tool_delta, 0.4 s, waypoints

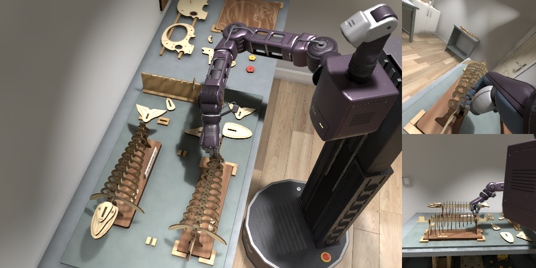R 55 1124 723, 13 98 -11, -18 -9 -98, 0, tips 13 33 104, 14 44 106, 5 38 53, -9 36 47, -18 35 43. Base. Camera 1289, 0 81 58, 100 0 0

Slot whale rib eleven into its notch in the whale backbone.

R500498500500500500500t500497500i499504500m500500500r500499500l500500501 B500500500
